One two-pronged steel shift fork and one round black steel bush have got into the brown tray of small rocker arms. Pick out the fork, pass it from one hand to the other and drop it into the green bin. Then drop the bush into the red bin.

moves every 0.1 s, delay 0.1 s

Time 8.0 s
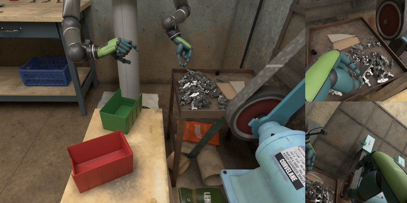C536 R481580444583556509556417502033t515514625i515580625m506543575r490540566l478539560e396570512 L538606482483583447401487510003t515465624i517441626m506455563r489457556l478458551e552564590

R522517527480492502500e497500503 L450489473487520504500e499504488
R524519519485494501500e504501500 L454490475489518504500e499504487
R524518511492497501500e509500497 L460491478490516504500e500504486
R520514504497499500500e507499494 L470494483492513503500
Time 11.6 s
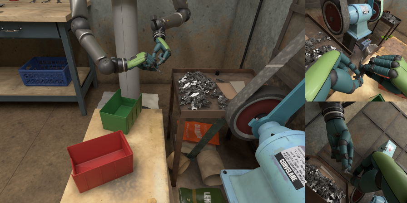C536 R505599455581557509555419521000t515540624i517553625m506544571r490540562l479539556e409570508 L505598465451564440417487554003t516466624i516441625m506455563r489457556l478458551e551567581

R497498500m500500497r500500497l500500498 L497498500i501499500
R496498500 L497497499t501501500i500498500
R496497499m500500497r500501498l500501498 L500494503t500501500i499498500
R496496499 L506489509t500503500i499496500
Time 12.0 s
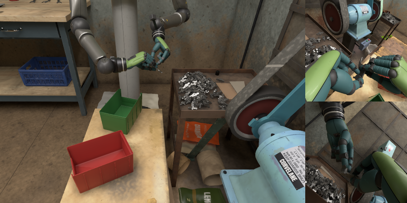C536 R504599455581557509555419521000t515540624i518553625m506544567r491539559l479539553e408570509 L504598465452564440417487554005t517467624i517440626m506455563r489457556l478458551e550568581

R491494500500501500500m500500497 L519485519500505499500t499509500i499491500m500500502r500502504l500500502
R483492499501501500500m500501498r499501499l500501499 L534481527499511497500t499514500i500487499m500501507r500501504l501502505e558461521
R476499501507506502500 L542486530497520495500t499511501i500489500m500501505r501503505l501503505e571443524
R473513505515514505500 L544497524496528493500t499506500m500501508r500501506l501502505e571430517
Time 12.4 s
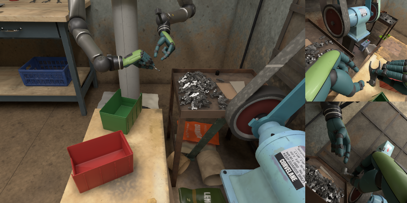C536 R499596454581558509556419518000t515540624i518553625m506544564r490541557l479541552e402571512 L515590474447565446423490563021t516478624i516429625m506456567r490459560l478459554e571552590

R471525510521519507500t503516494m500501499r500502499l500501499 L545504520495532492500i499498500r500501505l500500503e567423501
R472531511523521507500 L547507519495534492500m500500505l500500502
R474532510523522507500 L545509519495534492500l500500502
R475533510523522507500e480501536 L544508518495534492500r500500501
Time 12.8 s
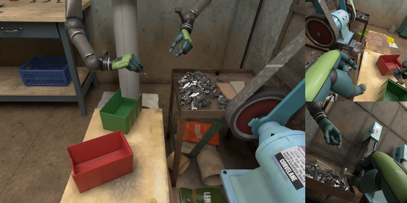C536 R488605458578562506562424483000t515540624i518553625m506545563r490542556l478542551e394573525 L531592483435569466455501589026t516481624i515425625m506456573r490460565l478460558e592528589

R476532510523521507500 L543508518495534492500
R475532510523521508500 L543508518496534492500
R475535511523521508500 L543508519496534492500
R475539510523521507500 L542508519496534492500
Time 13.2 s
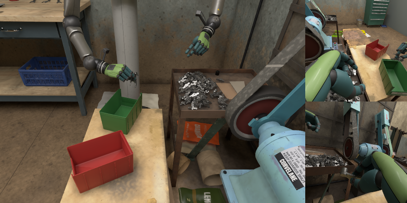C536 R475622463572570505555448434000t515540624i518553625m506545563r490543556l478542551e384573542 L553597493436577499512512599026t515481624i515425625m506456574r490460566l478461559e602509578

R479544509520519507500 L541509520496534492500
R483550507515515506500 L541509520496533492500
R488551504510510504500 L541509520496534492500
R494544502506505502500 L540509520496534492500
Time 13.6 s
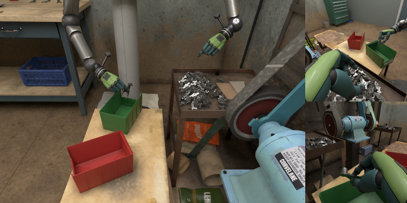C536 R466642466567574507538474411000t515540624i518553625m506545563r490543556l478542551e387573546 L573601502451584522559513580026t515481624i515425625m506456574r490460566l478461559e601515573

R499533501 L539510519495534492500
R500523501 L539510520495535491500
R500512500 L539511520496535491500
R500504500t504516494 L538513521496534492500
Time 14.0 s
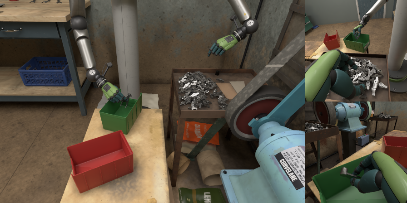C536 R466656467567574508536477410000t515540624i518553625m506545563r490543556l478542551e396575544 L592605512477591534591508540026t515481624i515425625m506456574r490460566l478461559e599521565

L532522519496529493500
L522534515497521495500
L511535510498513497500
L502528504
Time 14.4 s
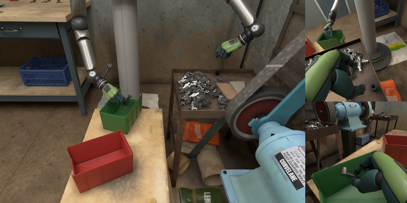C536 R466656467566574507536477410000t515540624i518553625m506545563r490543556l478542551e396575543 L606616519498594535600501504026t515481624i515425625m506456574r490460566l478461559e596527558

L499517501
L498508500
L499502500
hold
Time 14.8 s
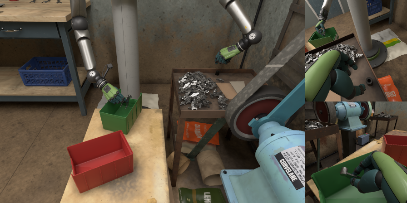C536 R466656467566574507536477410000t515540624i518553625m506545563r490543556l478542551e396575544 L606622520499594534600500501026t515481624i515425625m506456574r490460566l478461559e595530557

hold
Rt502507498i500493498 L500506502
Rt500499500i500501500 L500514506
L500522509
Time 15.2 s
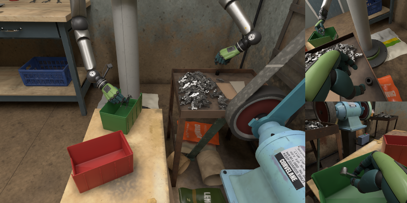C536 R466656467566574507536477410000t515539624i517554625m506545563r490543556l478542551e396575544 L606624521499594534600500501026t515481624i515425625m506456574r490460566l478461559e595530556

Rt500498500i500501500 L500528511
Rt500498500i500502500 L500528510
Rt501497500i500503500 L500523506
Rt500491500i499510500m500500502r500498503l500499501 L501517503
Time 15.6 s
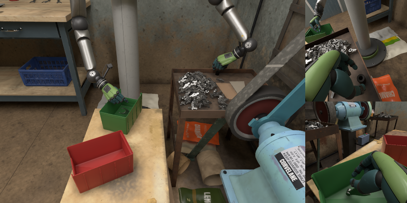C536 R466656467566574507536477410000t515536624i517556625m506545563r490543556l478542551e396575544 L606636525499594534600501501026t515481624i515425625m506456574r490460566l478461559e589538552

Rt500486500i498515500m500497505r500498506l501498505 L500514502
Rt499486500i498515500m500498508r500498506l500498504 L500509501
Rt500490500i499510500m500499504r500500503l500500504
Rm500500506r500500502l500499504
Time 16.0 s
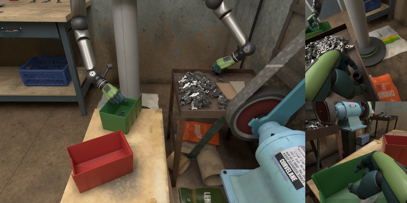C536 R466656467566574507536477410020t515523624i515571625m506543569r490540562l478540555e396575544 L606640526499594534600500501026t515481624i515425625m506456574r490460566l478461559e586541548

Rm500500505r500500502l501499504
Rr500499503
Rr500500502
R500496500t500495500i500505500r500500502 Lt499495500i500505500
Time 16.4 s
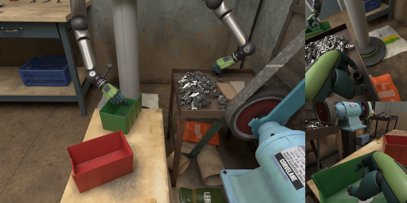C536 R466656467566574507536477410024t515520624i515574625m506543574r490540564l479539559e396575544 L606640526499594534600500501026t515481624i515425625m506456574r490460566l478461559e586541548

R500486499e484497502 L501500501
R499472499 Li500505500
R499456500t500498500 L501500500t500496500i500505500
R500448500 Li500505500
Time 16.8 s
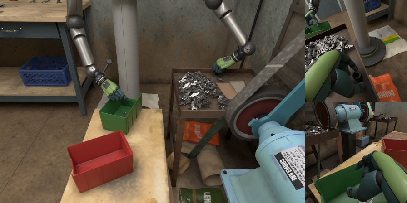C536 R465644466566575507536477410031t515515624i515579625m506543574r490540566l479539559e384573545 L607640526499594534600500501018t515476624i515430625m506456574r490460566l478461559e586541548

R500450500 Lt500497500i500505500
R501461501 Lt500496500i500505500
R501472501 Lt500496500i500505500
R501483500 Lt500496500i500506500
